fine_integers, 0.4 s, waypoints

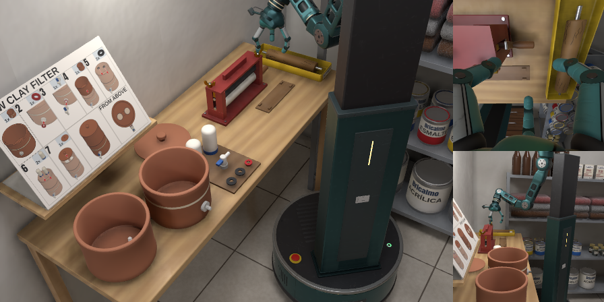R 415 195 933, 1 0 -100, 31 -95 0, 90, tips 0 -56 152, 45 26 152, -45 26 152. Base. Camera -1302 531 2021, 73 -6 -68, -13 -99 -6
41477,19520,93342,-31006,-4898,-111,9034,0,-5642,15239,4501,2598,15230,-4505,2601,15245,0,0,0

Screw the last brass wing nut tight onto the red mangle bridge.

41289,19507,93243,-31034,-4916,-88,8629,0,-4950,15243,4553,2578,15232,-4564,2640,15239,-8,0,0
